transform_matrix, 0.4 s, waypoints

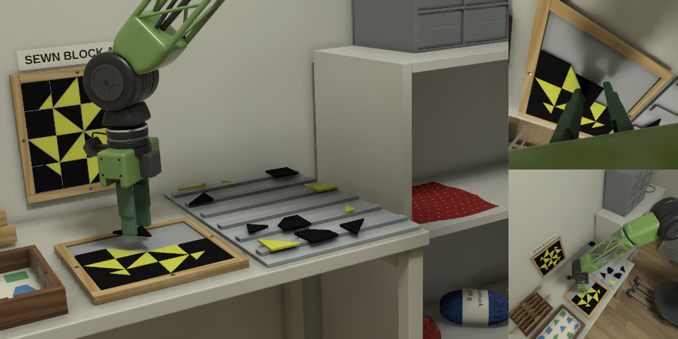R 979 184 39, 0 0 -100, 16 -99 0, 34. Base. Camera 241 1071 442, 49 -83 -27, -87 -49 -5
matrix: 0.988 0.157 0.002 0.979 0.157 -0.988 -0.001 0.184 0.002 0.001 -1.000 0.039; gripper: 0.034
base: 0.000 0.000 0.000

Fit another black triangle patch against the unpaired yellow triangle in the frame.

matrix: 0.980 0.200 0.002 0.989 0.200 -0.980 -0.001 0.192 0.002 0.001 -1.000 0.030; gripper: 0.029
